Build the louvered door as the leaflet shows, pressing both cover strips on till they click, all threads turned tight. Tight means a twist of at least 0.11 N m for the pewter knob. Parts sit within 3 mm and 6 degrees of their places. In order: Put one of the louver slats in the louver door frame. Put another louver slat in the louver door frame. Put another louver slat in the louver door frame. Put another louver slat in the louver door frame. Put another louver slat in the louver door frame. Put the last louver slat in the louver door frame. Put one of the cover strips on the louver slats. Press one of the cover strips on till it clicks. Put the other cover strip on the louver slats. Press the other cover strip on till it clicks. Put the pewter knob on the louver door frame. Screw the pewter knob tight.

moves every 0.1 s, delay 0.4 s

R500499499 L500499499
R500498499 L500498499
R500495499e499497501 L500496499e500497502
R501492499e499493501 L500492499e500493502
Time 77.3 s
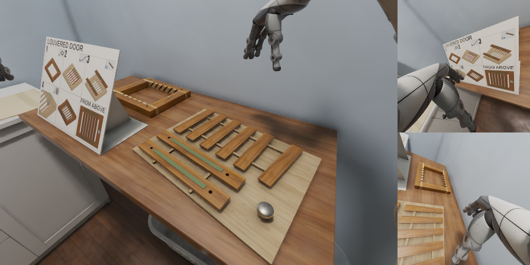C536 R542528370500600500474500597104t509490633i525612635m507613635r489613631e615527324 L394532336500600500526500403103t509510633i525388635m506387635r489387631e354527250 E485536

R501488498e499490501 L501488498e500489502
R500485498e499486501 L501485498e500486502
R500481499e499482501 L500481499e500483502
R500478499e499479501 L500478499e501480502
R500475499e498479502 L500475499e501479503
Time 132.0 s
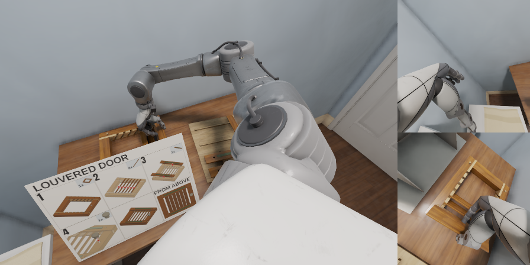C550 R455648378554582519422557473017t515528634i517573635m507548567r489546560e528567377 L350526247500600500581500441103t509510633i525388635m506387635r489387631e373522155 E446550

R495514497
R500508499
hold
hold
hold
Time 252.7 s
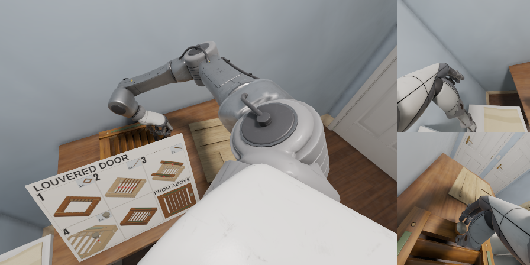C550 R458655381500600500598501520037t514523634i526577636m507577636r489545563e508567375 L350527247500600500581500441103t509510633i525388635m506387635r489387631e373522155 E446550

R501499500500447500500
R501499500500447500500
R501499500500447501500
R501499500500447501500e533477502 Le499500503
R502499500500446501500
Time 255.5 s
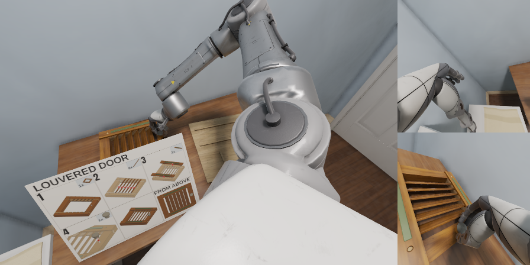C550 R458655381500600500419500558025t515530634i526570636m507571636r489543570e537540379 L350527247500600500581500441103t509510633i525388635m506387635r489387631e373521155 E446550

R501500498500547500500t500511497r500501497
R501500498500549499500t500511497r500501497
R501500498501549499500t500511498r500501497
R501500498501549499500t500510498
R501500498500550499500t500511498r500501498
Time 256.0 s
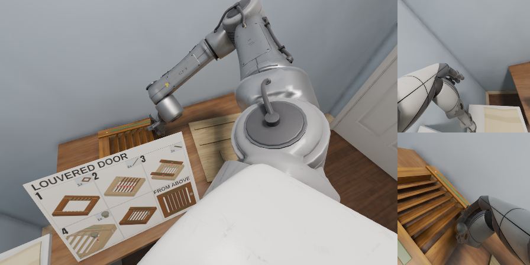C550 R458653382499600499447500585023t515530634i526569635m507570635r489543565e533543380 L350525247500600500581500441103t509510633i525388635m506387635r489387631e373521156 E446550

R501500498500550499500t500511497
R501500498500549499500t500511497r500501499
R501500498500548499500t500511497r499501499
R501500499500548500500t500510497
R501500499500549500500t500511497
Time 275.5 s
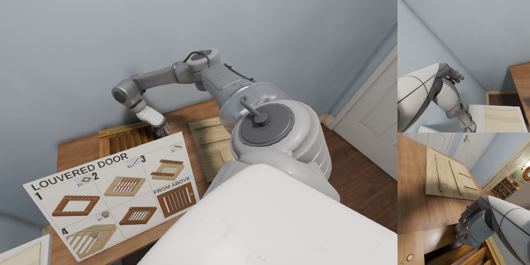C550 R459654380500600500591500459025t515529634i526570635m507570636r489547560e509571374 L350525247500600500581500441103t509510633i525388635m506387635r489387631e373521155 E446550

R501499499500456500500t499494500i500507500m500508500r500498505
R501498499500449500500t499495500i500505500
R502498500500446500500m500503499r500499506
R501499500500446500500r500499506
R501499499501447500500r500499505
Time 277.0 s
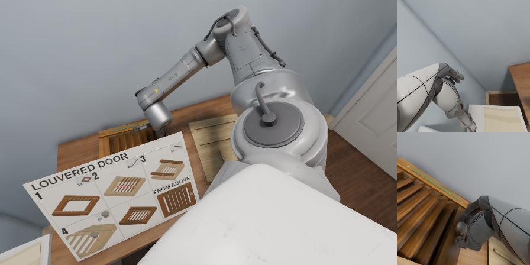C550 R459654380501600500465500594040t514522634i526578635m507579635r489543571e529547380 L350525247500600500581500441103t509510633i525388635m506387635r489387631e373521155 E446550

hold
R501499500
hold
hold
Rt500501500i500499500m500499500
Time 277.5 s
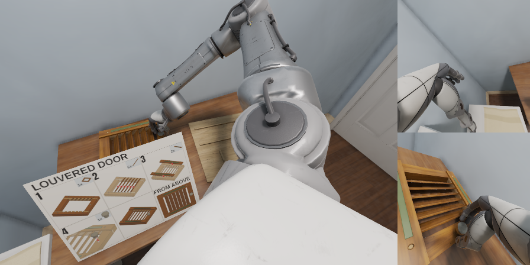C550 R459654380501600501419500558040t514522634i526578635m507579635r489543571e538540379 L350525247500600500581500441103t509510633i525388635m506387635r489387631e373521155 E446550

Rt501505500i500496500m500496500
hold
Ri500496500m500496500
Rt501503500i500496500m500496500
Rt500503500i500496500m500496500
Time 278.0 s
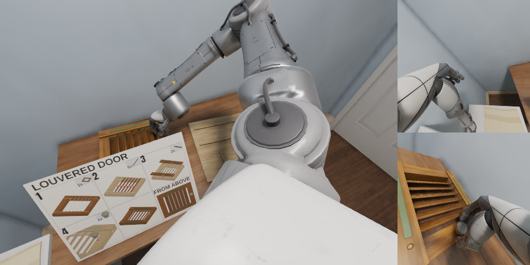C550 R459654381500600500419500558040t514522634i526578635m507579635r489543571e538540379 L350525247500600500581500441103t509510633i525388635m506387635r489387631e373521155 E446550

Rt500503500i500496500m500496500
Rt501503500i500501500m500496500
Rt501504500m500501500
Rt500502500i499498500m500499500
Rt501509498i499494499m500495498r500500498
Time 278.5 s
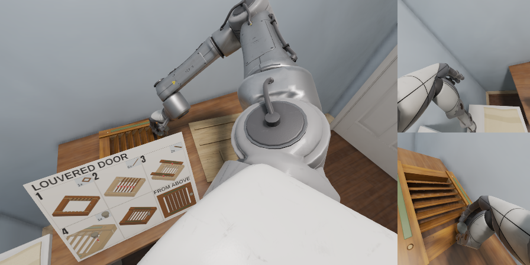C550 R459654381500600500419500559027t515529634i526572635m507572635r489543571e538540379 L350525247500600500581500441103t509510633i525388635m506387635r489387631e373521155 E446550

Rt500509498i499493499r500500497
R501500499500502500500t501511497m500493498r500500497
R501499498500510500500t501512496i499493498r500500497
R501499498500521500500t501514496i499492498m500492497r500500497e490508501
R500500499500534500500t501515496i499491498m500491497r500500497
R500499499500544500500t501517495i499490497m499490496r500500497
R501499498500548500500t501519494r500501497
R501500498501549499500t501519494i498490497r500501497
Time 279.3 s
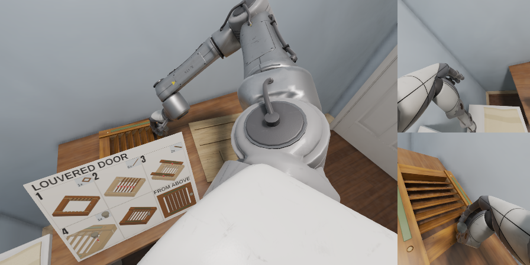C550 R459654380500600500423500564023t515531634i526571635m507571635r489543568e538541379 L350525247500600500581500441103t509510633i525388635m506387635r489387631e373521155 E446550

R501500498501550499500t501519494m500491497e462521498
R501499499500550499500t501519494r500501498
R501500499500549499500t501519494
R501500499500549499500t501519495r500501499
R501500499500549499500t501519495r499502499
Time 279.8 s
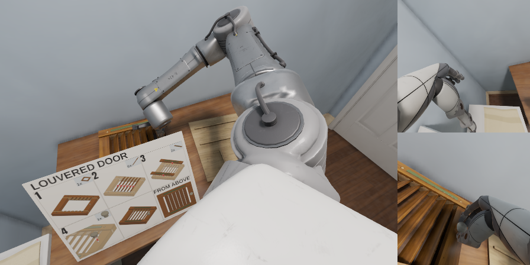C550 R459653380499600499480500598022t515531634i526570635m506570635r489544563e527549380 L350524247500600500581500441103t509510633i525388635m506387635r489387631e373520156 E446550

R501500499500549500500t501519495
R502500499500549500500t501519494
R502500499500549500500t501519494
R501500500500549500500t501520494m500494497
R500500502500548500500t501520494m500497499
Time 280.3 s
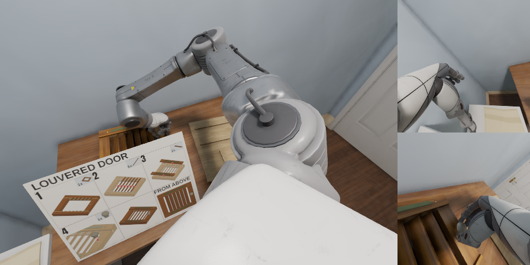C550 R459654380500600500573500569022t515531634i526570635m507570635r489546561e512560377 L350525247500600500581500441103t509510633i525388635m506387635r489387631e374520155 E446550

R501500503500539500500t501519494i498488497m500501500
R502500503500528501500t500517495i498489497m500499500
R503500502500515501500t500515495
Rt500517495i498488497m500496499
Rt500517495m500497499
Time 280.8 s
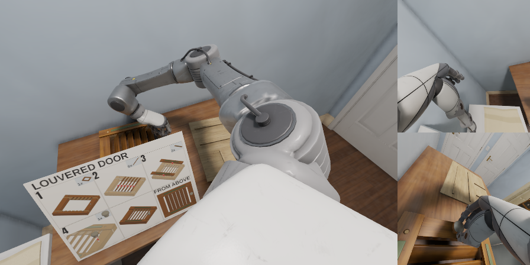C550 R459654380500600500599500485018t516533634i526571635m506563632r488547560e508570375 L350525247500600500581500441103t509510633i525388635m506387635r489387631e374520156 E446550

Rt500517495
Rt500513496i499491498m500499500e496497498 Le498497500
R504500506t500504499i500497499m500501500
R506500510501498500500t500499500i500500499
R506500509501495500500t500499500i500501500m500502501
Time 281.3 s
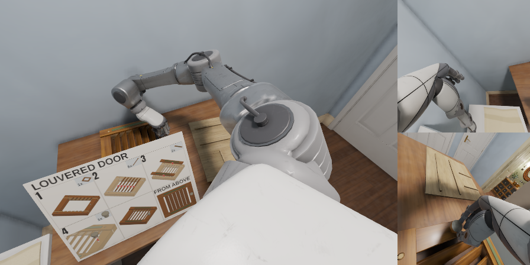C550 R459654380500600499591499460013t516535633i525568635m506560632r488547560e510572374 L350525247500600500581500441103t509510633i525388635m506387635r489387631e374520155 E446550

R504500505501491501500t500500499m500502501
R502500502500486501500t500500499i500502500m500502500
R502500502500483500500t500499500i500503500m500504500
R501499501501481500500t499494500i500507499m500510501r500499503
R501499499501482500500t498491500i500509499m500513502r501497507
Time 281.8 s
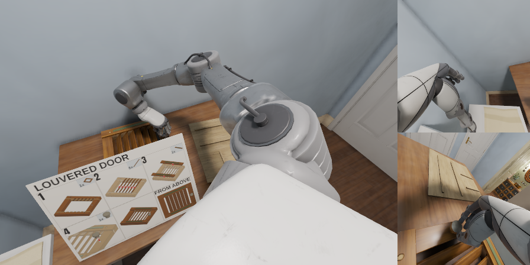C550 R460656382501600500593499462017t516532634i525569635m506561632r488547560e509573374 L350527247500600500581500441103t509510633i525388635m506387635r489387631e374521155 E446550

R501499499500489500500i500506500m500512502r501497507
Rt499496501i500502501m500507502r501498507
hold
Rt500501500m500502501r500500503
R501499500i500499500
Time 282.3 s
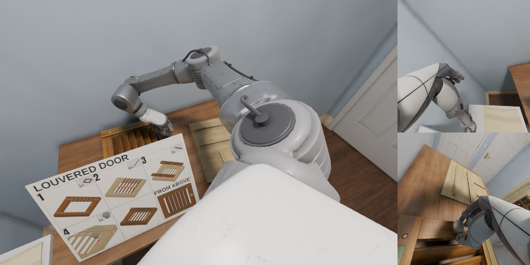C550 R460656383500600500600500492031t515526634i525577635m506571633r489546563e509570375 L350527247500600500581500441103t509510633i525388635m506387635r489387631e374521155 E446550

R502499504r500500501
R503499507
R503499505
R502499502
hold
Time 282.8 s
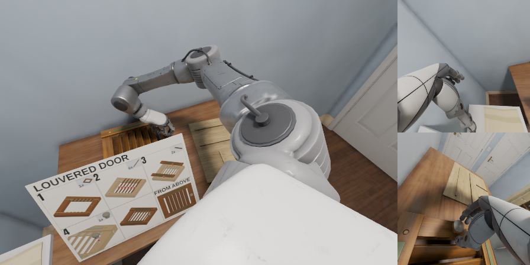C550 R460656383500600500600500495039t514523634i525579636m507578635r490544570e509569375 L350527247500600500581500441103t509510633i525388635m506387635r489387631e373521155 E446550

hold
Rt500501501i500497500m500498500
Rt501504501i500494500m500495500
Rt501504500i500494500
Rt501506500i500494500m500495500
Rt501506500i500494500m500495500
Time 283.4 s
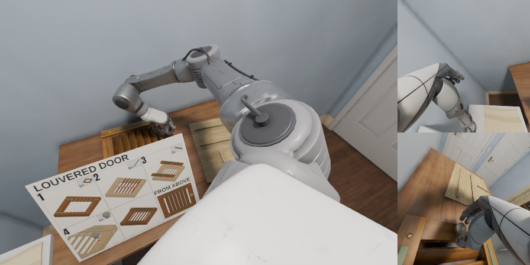C550 R461656385500600500600500495039t514523634i525578636m507579635r490544571e509569375 L350527247500600500581500441103t509510633i525388635m506387635r489387631e373521155 E446550

Rt500500499i500494500m500495500
Rt500499500i500498500m500495500
Ri500499499m500495500
Rm500495500
Rt501509498i499493498m500497498
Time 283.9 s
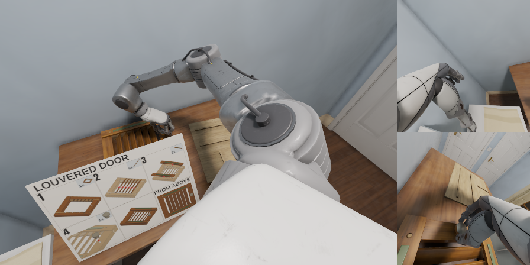C550 R461656385500600500600500495027t515528635i525570636m506571635r490544571e509569375 L350527247500600500581500441103t509510633i525388635m506387635r489387631e374521155 E446550

Rt502523493i498486496m500492495r500500498
Rt503528491i498484496m500489494r500500497
Rt502526491
R501499500500502500500t502526492r500500497
R501499500500505500500t502527491i497484494m499488495r500500497
R501499500500510501500t503531489i497482493m499486494r500500497
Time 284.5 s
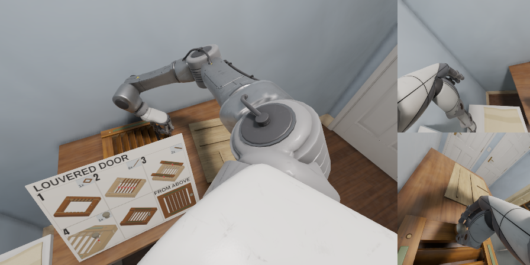C550 R461656385500600500600500495023t515528634i525568635m507567635r490544571e509569375 L350527247500600500581500441103t509510633i525388635m506387635r489387631e373521155 E446550

R501499500500514501500t504534487i497481493m499485494r500500497
R501499500500517500500t504536485i497480492m499485493r500501497
R500499500500517500500t504536486i496481493r500501497
R501499500500515500500t504536486
R502499500500511501500t504535486r499501498
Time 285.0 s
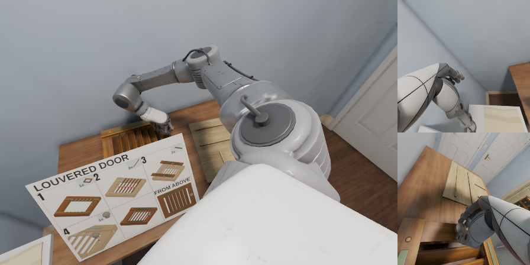C550 R461656385500600500599500487022t515529634i526567636m507566634r490544566e509570375 L350527247500600500581500441103t509510633i525388635m506387635r489387631e373521155 E446550

R502500500500507501500t504535486i494480492m500487494
Rt504535486r500501499
Rt504535486r500501499
Rt504535486
Rt503528491i497484495m500490496
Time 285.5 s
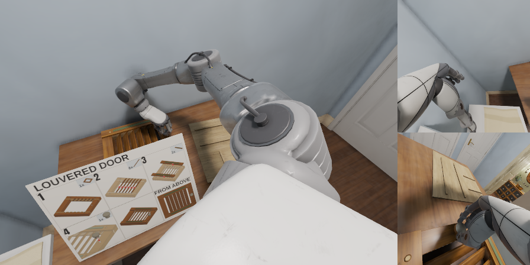C550 R460656385500600500593500462020t515530634i528567636m506565634r489545562e510572374 L350527247500600500581500441103t509510633i525388635m506387635r489387631e374521155 E446550

Rt501510498i499494499m500497499
Rt500499500i500501500m499500500r500499501
Rm500501500
hold
R501500500t500500499i500501500m500501500
Rt500498500i500503500m500503500
